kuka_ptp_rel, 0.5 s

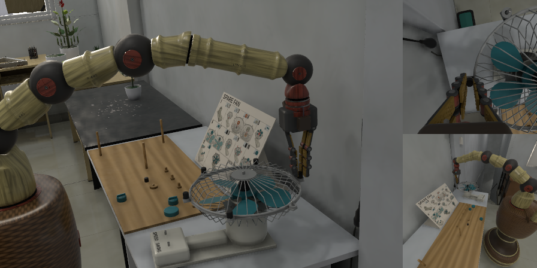R joints 19 56 10 39 0 74 77, 812 -265 923, 1 0 -100, -99 11 -1, 13. Torso joints 169. Base. Camera 207 -1337 1476, 28 90 -33, 94 -32 -8

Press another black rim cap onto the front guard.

PTP_REL {A1 0.03, A2 -0.10, A3 0.78, A4 0.70, A5 0.17, A6 -1.29, A7 -0.08}
GRIP(0.0)
